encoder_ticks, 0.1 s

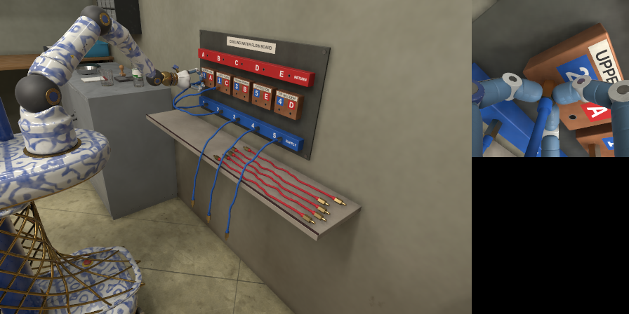R joints -36 49 -14 93 39 -43 46, 761 223 997, 99 -2 -17, 7 -87 49, 13, tips 0 -17 131, 10 6 131, -13 7 133. Torso joints 514. Base. Camera 7 -992 1314, 56 69 -46, 79 -61 4
1635,2610,1894,3105,2495,1562,2569,13,0,-17,131,10,6,131,-13,7,133,514,0,0,2048

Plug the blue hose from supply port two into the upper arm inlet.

1622,2579,1890,3142,2502,1557,2554,16,0,-19,130,12,6,130,-13,7,131,514,0,0,2048
